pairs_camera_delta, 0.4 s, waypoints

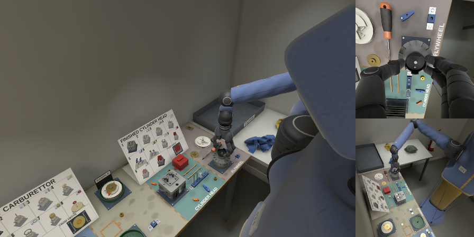R 268 195 1292, 4 81 59, 73 37 -57, 46, tips 0 -35 176, 15 34 178, -15 34 178. Camera 1042, -3 -81 -59

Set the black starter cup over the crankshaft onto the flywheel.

position x=+1 y=+10 z=+6 rotation rx=+0.0 ry=-0.1 rz=+0.1 grip=-15 thumb thumb_x=+0 thumb_y=+8 thumb_z=-2 index index_x=+0 index_y=-7 index_z=-1 middle middle_x=+0 middle_y=-7 middle_z=-1
